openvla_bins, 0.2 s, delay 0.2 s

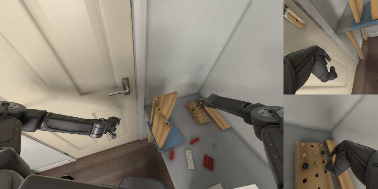R 460 94 785, 0 68 73, 55 -62 57, 0, tips 15 29 90, 16 46 92, 6 37 54, -9 36 48, -18 35 43. L -162 213 668, 0 67 74, -36 69 -63, 10, tips 14 -24 90, 14 -56 92, 6 -36 63, -8 -33 56, -18 -33 50. Base. Camera 1459, 0 -68 -73

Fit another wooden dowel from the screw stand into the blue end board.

128 128 128 128 128 128 0 128 128 128 128 128 128 128 128 128 128 128 129 128 128 129 128 128 128 128 128 128 30 128 128 128 128 128 128 128 128 128 128 128 128 128 128 128 128 128 128
